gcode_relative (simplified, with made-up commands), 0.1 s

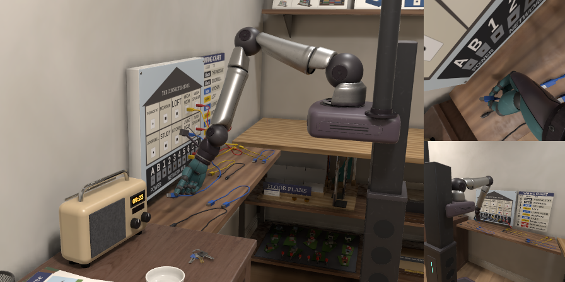R 554 204 76, 18 83 -52, 44 -55 -71, 1, tips 14 35 124, 19 56 126, 6 45 63, -10 42 56, -22 42 51. Base. Camera -43 1598 624, 31 -92 -24, -95 -33 1

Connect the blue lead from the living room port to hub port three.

G91 G1 X7.4 Y-7.7 Z-2.4 A3.3 B1.7 C-1.3 S0.0
M100 (thumb) 0.0 3.0 -1.9
M100 (index) 0.9 -3.0 -2.0
